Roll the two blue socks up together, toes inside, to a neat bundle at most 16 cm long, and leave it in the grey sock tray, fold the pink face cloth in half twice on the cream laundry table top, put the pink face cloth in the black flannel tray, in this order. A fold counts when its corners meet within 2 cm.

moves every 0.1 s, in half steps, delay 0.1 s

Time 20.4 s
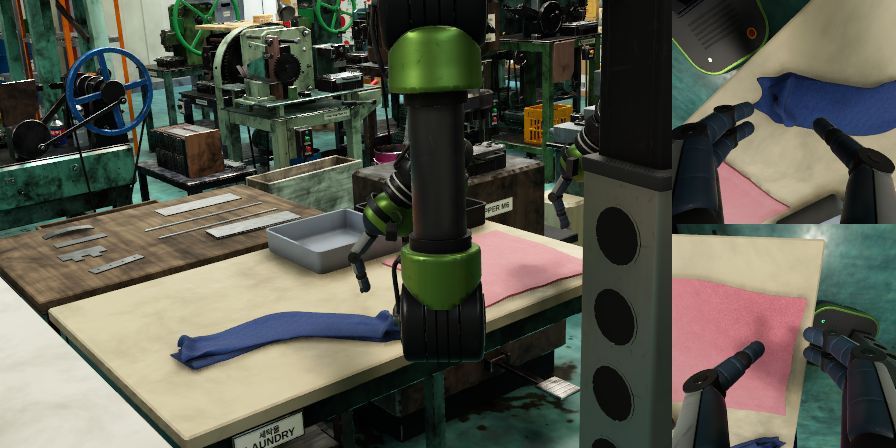C517 R606622621496600503567505426041t500470645i512528646m488528647e631604530 L515624566492600501402492516062t500540646i512461646m488461647e527604484

L501500498501500498500
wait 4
R498500499 L498500499
hold
hold
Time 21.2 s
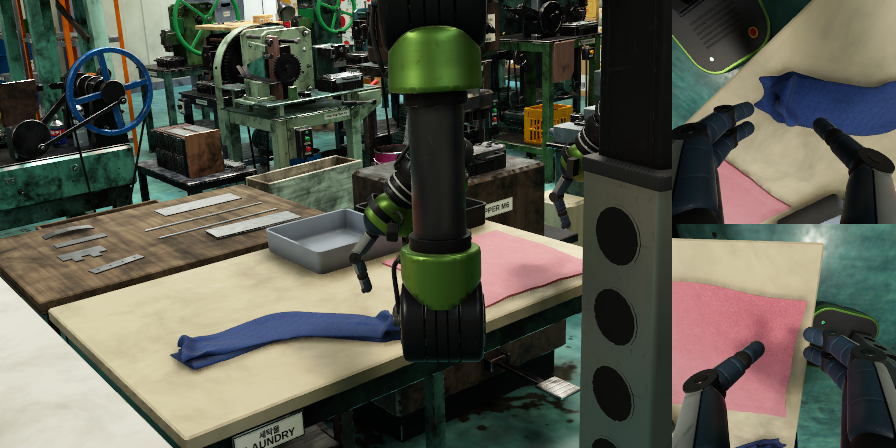C517 R606622621496600503567505426041t500470645i512528646m488528647e631605530 L516625566493600501402493516062t500540646i512461646m488461647e527604484

hold
L504510495
L506524492
L509544489
L509556489
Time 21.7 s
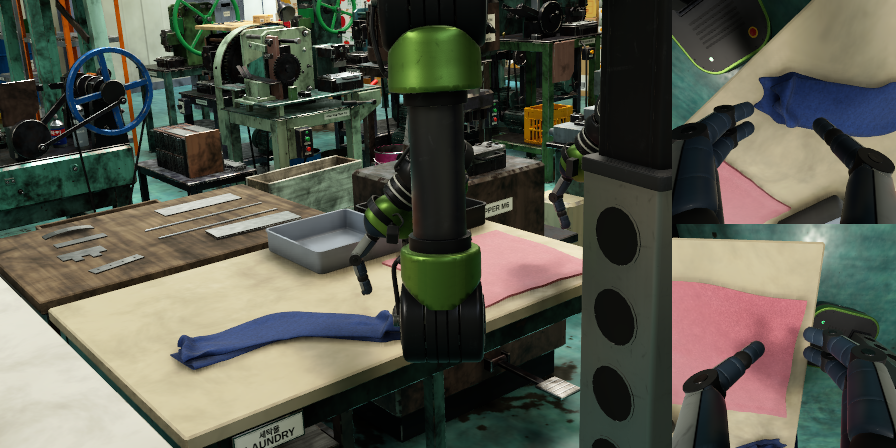C517 R606623622496600503567505426041t500470645i512528646m488528647e631605530 L516626566493600501402493516062t500540646i512461646m488461647e527604483

L506562492
L501560496
L498552499
L496540499
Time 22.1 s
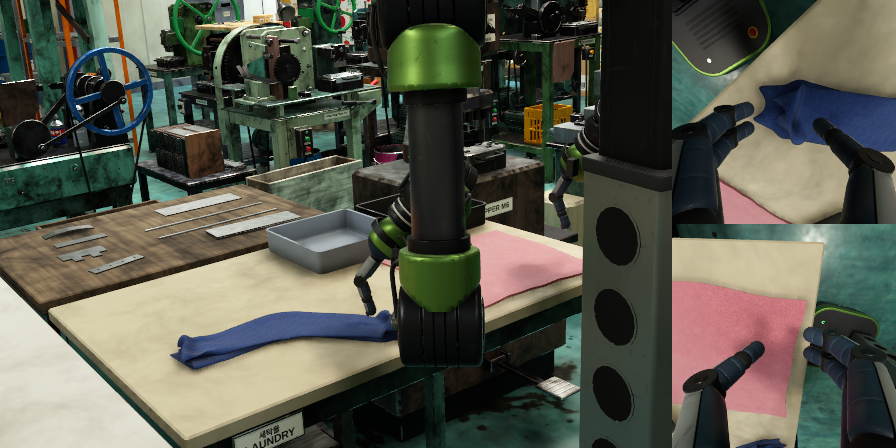C517 R606623622496600503567505426041t500470645i512528646m488528647e631605530 L517635565493600501402493516062t500540646i512461646m488461647e526604479

L497524500
hold
hold
hold
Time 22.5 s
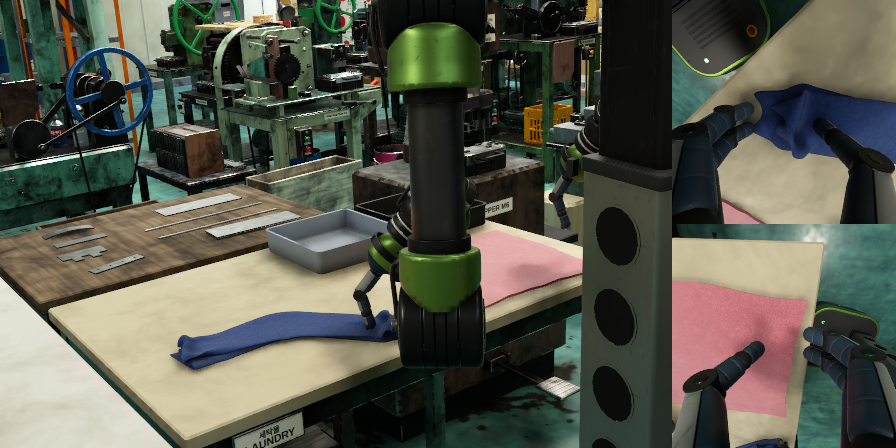C517 R606622622496600503567505426041t500470645i512528646m488528647e631604530 L516640565493600502402493516062t500540646i512461646m488461646e526603478

L496504499t500496500i500504500m500504500
L494502501t500495500i500505500m500505500
L492504501t500495500
L492504501t500495500i500505500m500505500
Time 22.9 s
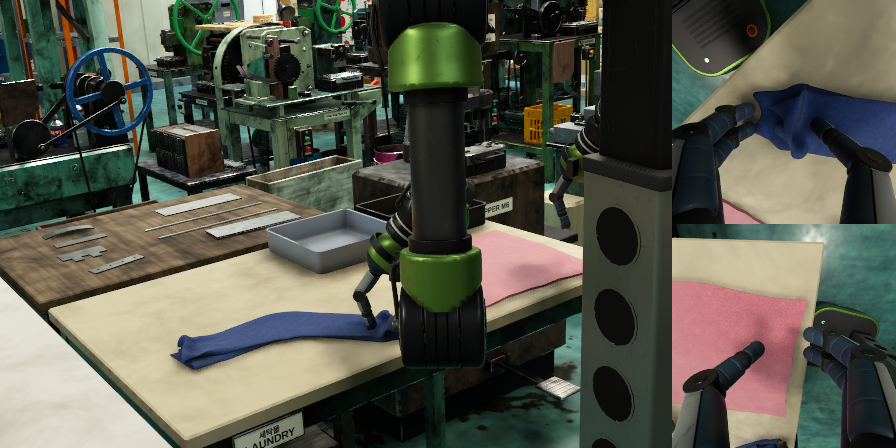C517 R606623621496600503567505426041t500470645i512528646m488528647e631604530 L516640565494600502402494516056t500537646i512463646m488464646e526603478

L492502501t500495500i500505500m500505500
L492502501t500495499
L492502501t500495500i500505501m500505501
L492502501t500495500i500504500m500505500
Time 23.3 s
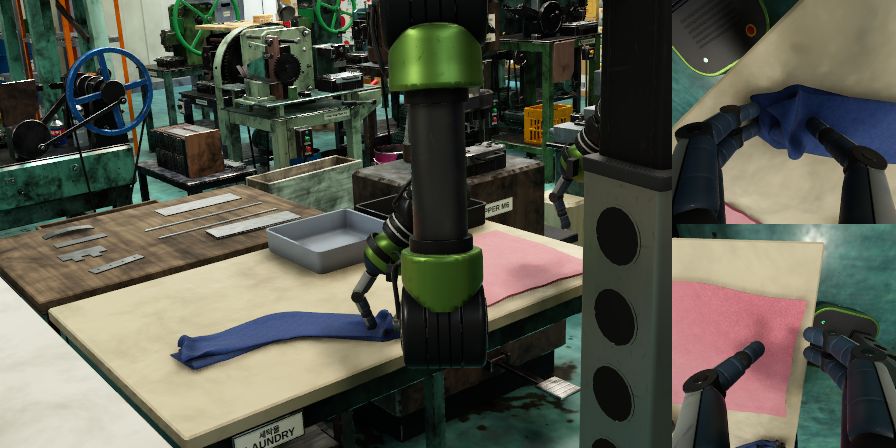C517 R606623621496600503567505426041t500470645i512528646m488528647e631605530 L515640566494600501401494516046t500531645i512467646m488468646e527603478

L492502501t500495500i500505500
L492504501t500495500i500505500m500505500
L492504501t500495500m500505500
L492504501t500495500i500504500
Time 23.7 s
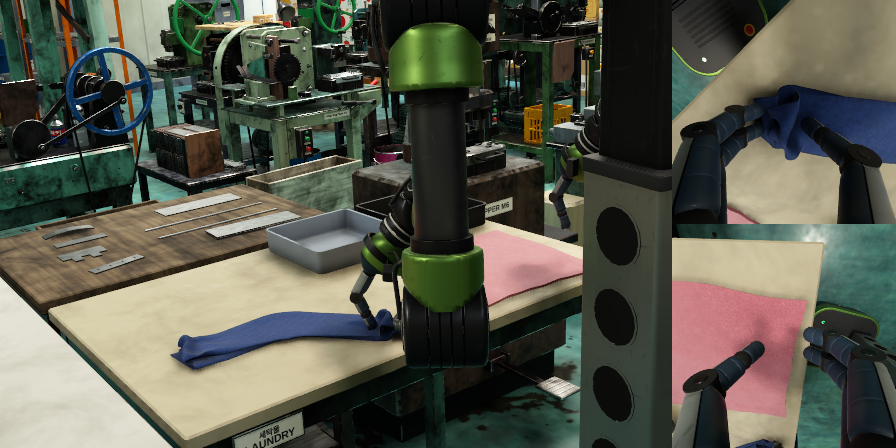C517 R606623621496600503567505426041t500470645i512528646m488528647e631605530 L513640566494600502402493516036t500526645i512472646m488473646e527603478

L490502502t500495500i500504500m500504500
L490502502t500495500i500504500m500504500
L490504502t500495500i500504500m500504500
L492504501t500495500i500504500m500504500
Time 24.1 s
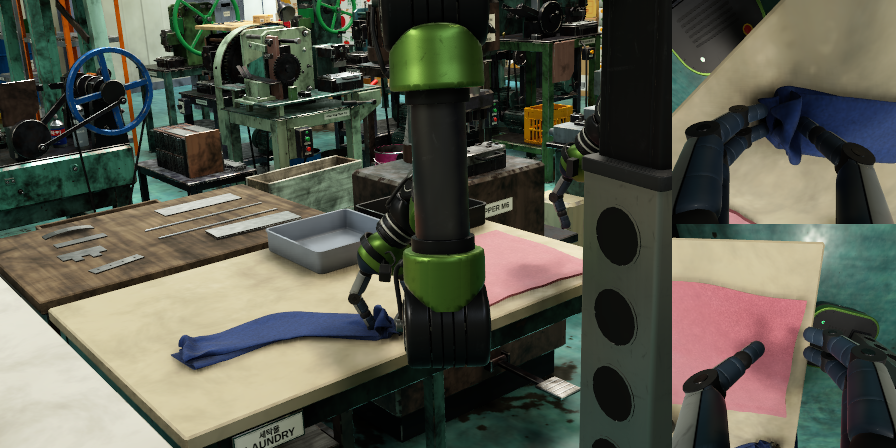C517 R606623621496600503567505426041t500470645i512528646m488528647e631605530 L512640566493600501402493516026t500520645i512475646m488478646e527603479

L492502501t500495500i500504500m500504500
L492502501t500496500i500504500m500504500
Lt500496500i500504500m500504500
Lt500496500i500504500m500504500
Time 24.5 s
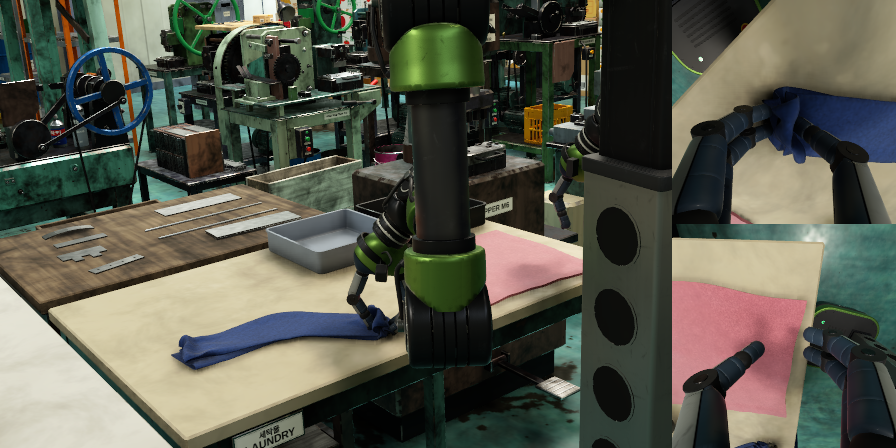C517 R606623621496600503567505426041t500470645i512528646m488528647e631605530 L510640567493600502402493516016t500515645i512480646m488482646e528604479

Lt500496501i500504501m500504501
Li500504500m500504500
Lt500496500i500505500m500505500
L501504498t500495500i500505500m500505500
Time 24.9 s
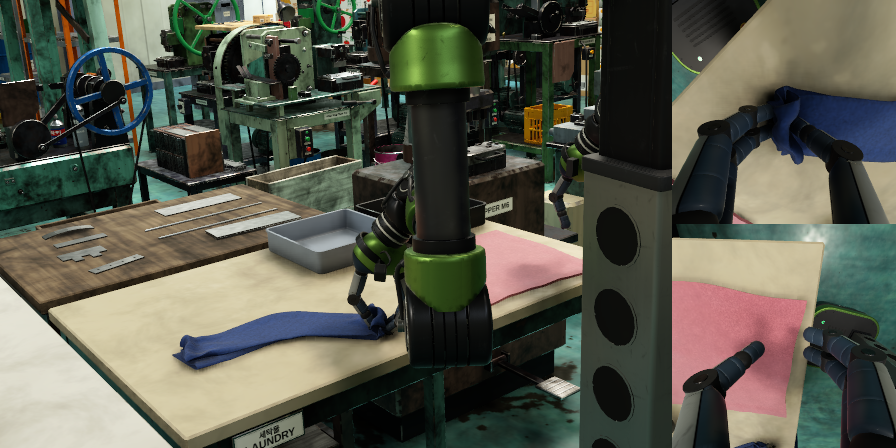C517 R606622621496600503567505426041t500470645i512528646m488528647e631604530 L510640567493600502402493516009t500511646i512484647m488486647e528604479

Lt500499500i500505500m500505500
Li500505500m500505500
Lt500501500i500506500m500506500
Li500506500m500507500
Li500507499m500507499
Li500508499m500508499
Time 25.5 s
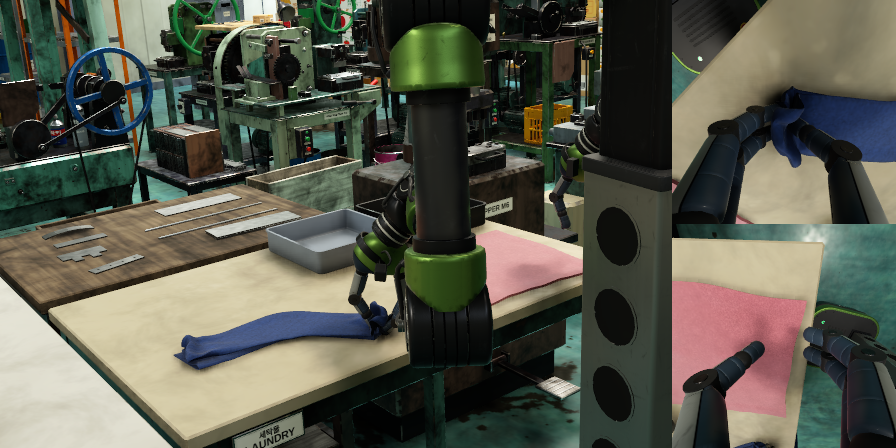C517 R606622621496600503567505426041t500470645i512528646m488528647e631604530 L510640567493600502402493516003t500511646i512490648m488492648e528604479

Li500508499
Li500508499m500504499
Lt500494498i500507497m500507497
L498502499498500499500t500484493i500514493m500515493
L493490499498500493500t500475487i500520489m500522488
L486474502497500482500t500473485i500522488m500524487
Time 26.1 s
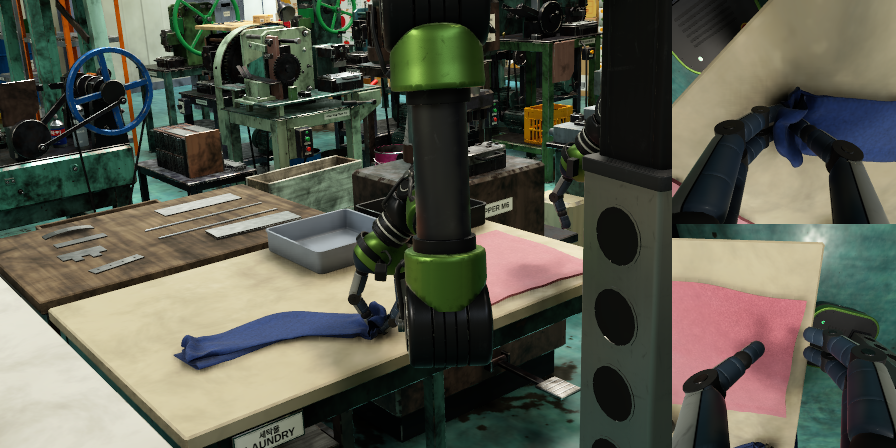C517 R606623621496600503567505426041t500470645i512528646m488528647e631605530 L510640567493600501402493516001t500512646i512494648m488495648e528604479

L472454506495500465500
L461442510491500447500
L447446514488500429500
L438464517487500417500
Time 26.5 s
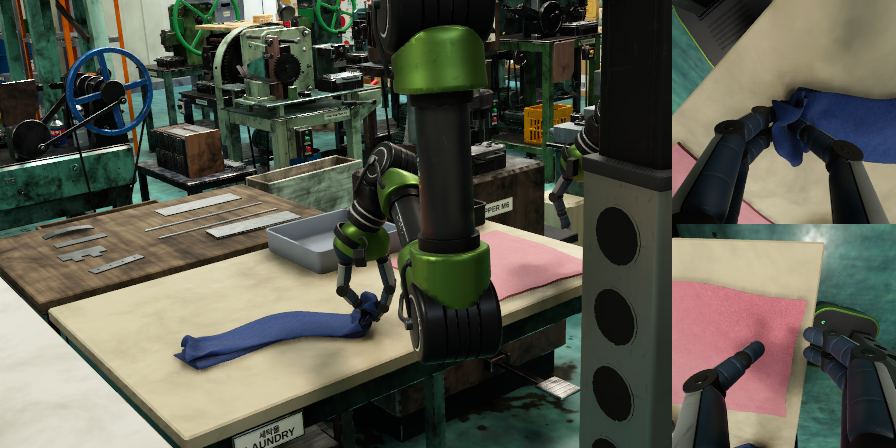C517 R606622621496600503567505426041t500470645i512528646m488528647e631605530 L507634568514599498402514515000t500511645i512494648m488495648e530604485

L434490518488502413500
L436514515491502418500
L450530511492500434500
L464536507495500452500
